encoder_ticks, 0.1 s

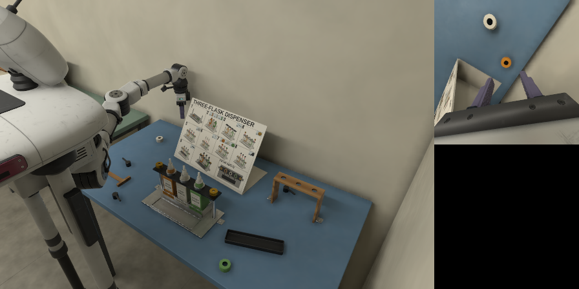R joints -41 100 95 47 80 93 42, 891 201 146, -1 0 -100, 74 67 -1, 56. Torso joints 628. Base. Camera -90 -739 852, 67 49 -56, 59 -81 -1
1585,3181,3131,2585,2954,3111,2523,56,628,0,0,2048

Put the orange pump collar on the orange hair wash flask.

1572,3134,3151,2617,2976,3056,2509,56,628,0,0,2048
